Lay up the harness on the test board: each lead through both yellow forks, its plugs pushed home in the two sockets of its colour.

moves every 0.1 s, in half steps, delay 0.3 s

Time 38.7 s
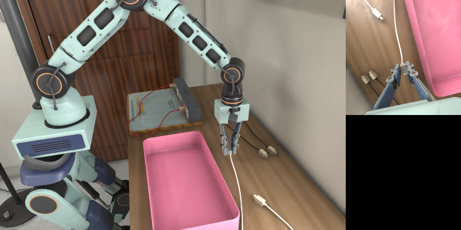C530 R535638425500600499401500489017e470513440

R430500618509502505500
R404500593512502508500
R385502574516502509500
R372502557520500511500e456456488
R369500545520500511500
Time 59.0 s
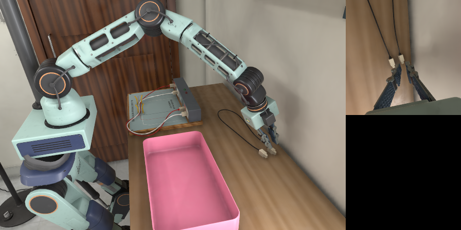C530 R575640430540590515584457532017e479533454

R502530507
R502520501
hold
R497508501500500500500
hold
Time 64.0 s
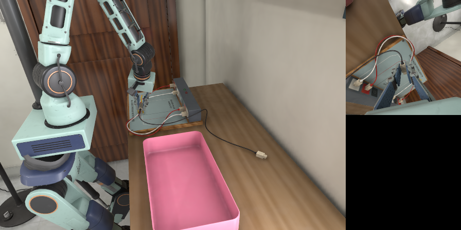C530 R452627493480590539403476504017e426485456

R493504592505500497500
R492512582505502497500
R495534561
R497554541503502499500
R500556534503502499500
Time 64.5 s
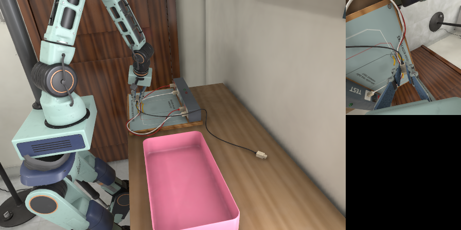C530 R446630521476587543403477492017e430491470

R496544530
R498526520
hold
hold
hold
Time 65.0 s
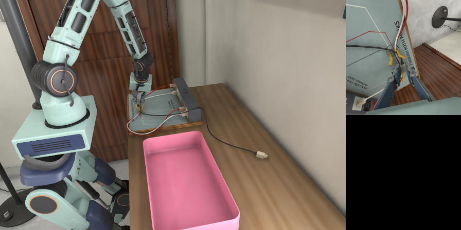C530 R444642529476586544403477492017e437498478

R500472513502500501500e477484494
R498442525
R496434532
R495446540
R492470556
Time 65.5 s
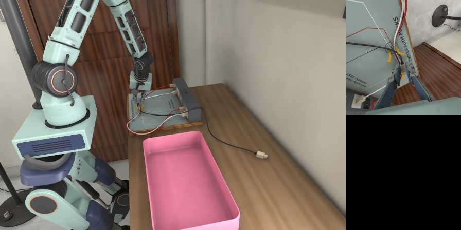C530 R445638531476586545403478492017e436498478

R490492570
R490524568
R492544563500502500500
R491552565493510496500e496540562
R494548563485516493500e470536566
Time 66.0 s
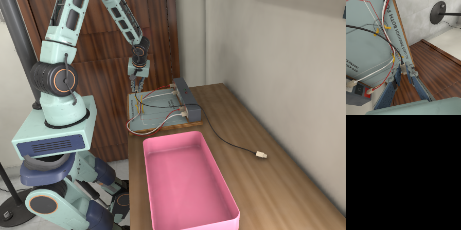C530 R442629546476586545403477492017e427494478

R495530540489512494500
R499510515497504497500
hold
hold
hold
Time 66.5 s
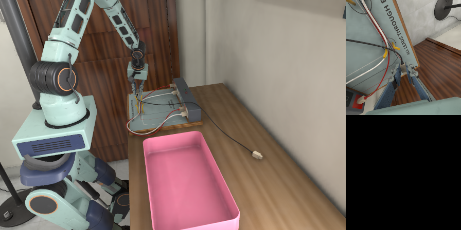C530 R441640559482590540402480501017e425503493

R499504508494514498500
R502506520489532496500
R509508530481550494500
R516508535478562495500
R528506530477572494500e381542562
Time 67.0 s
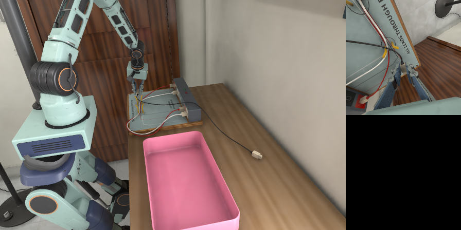C530 R441640560486591539402481509017e424503493

R542500520478576495500e388556560
R556496508480576498500e419566553
R571496502480576502500e458570550
R581496497485570506500e502568545
R589496493489566509500
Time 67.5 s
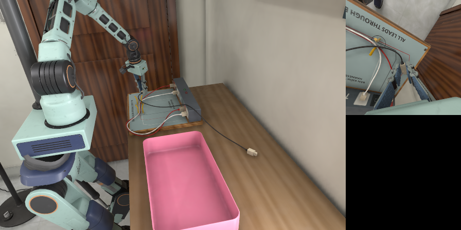C530 R450641567509598518430493571017e394515510

R591498492492554512500
R588500495494542513500
R573502501496526511500
R559500505498514508500
R540500505500504506500
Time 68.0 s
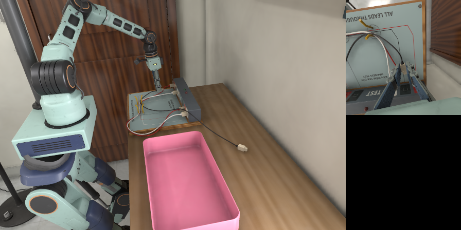C530 R472640567506600502477500597017e405532519

R527500502501500504500
R514500502
R506500502
R500500500
hold
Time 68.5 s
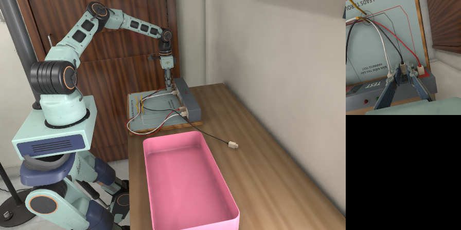C530 R483640568500600500483500599017e417537519

hold
R506500502
R513498504
R516498503
R516498503
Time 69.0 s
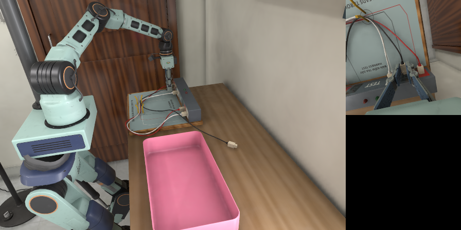C530 R483640568500600500483500599017e418538519

R516500501e512512502
R520500502e511516504
R528502505
R534502505
R540502507
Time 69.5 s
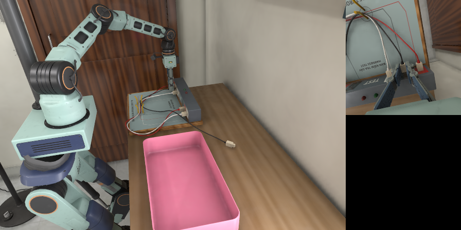C530 R486640568498600499483500599017e421540520

R544502506
R544502506
R526496504
R512496502
R500496500
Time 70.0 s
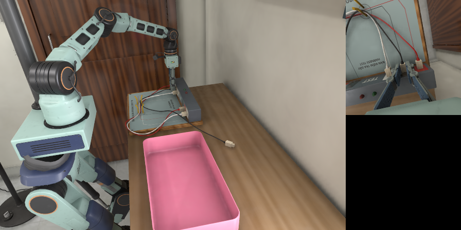C530 R488641569497600499483501599017e424543519

R498496499
hold
hold
R500500500500500500500
hold
